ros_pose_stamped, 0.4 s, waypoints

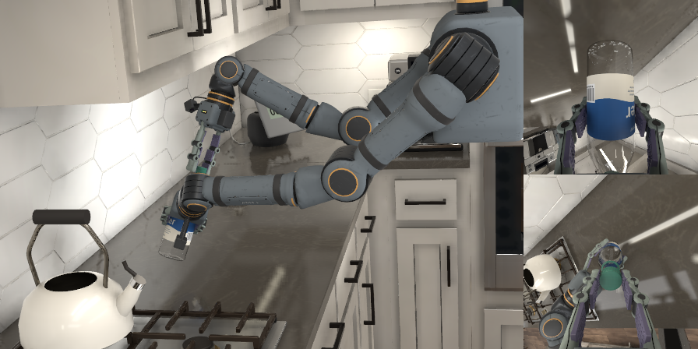R 669 -69 234, 31 32 -90, -41 -81 -43, 34. L 716 -33 105, 46 -71 -54, 88 28 39, 61. Camera 90 1671 678, 23 -94 -25, -97 -22 -8
right_pose: {position: {x: 0.6695, y: -0.0689, z: 0.2343}, orientation: {x: -0.944, y: 0.241, z: -0.114, w: 0.196}}
right_gripper: {position: 0.0337}
left_pose: {position: {x: 0.7163, y: -0.0329, z: 0.1048}, orientation: {x: 0.588, y: 0.650, z: -0.122, w: 0.466}}
left_gripper: {position: 0.0609}

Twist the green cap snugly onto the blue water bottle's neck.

right_gripper: {position: 0.0199}
left_pose: {position: {x: 0.7162, y: -0.0329, z: 0.1049}, orientation: {x: 0.588, y: 0.650, z: -0.122, w: 0.466}}
left_gripper: {position: 0.0505}
